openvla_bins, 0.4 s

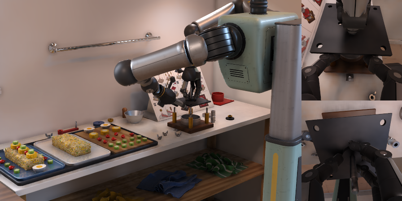R 192 -17 2374, 3 96 29, 76 -21 62, 31, tips 0 -24 144, 23 5 146, 0 25 147, -23 5 146. L 138 26 2337, 62 41 67, 64 23 -73, 43, tips 0 32 145, 23 -102 129, 0 -30 146, -23 -103 129. Base. Camera 748, 0 -97 -26

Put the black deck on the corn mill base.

128 129 129 128 128 128 65 128 103 139 128 140 133 128 148 136 128 138 132 128 128 128 128 128 128 89 128 128 128 128 128 128 128 128 128 128 128 128 128 128 128
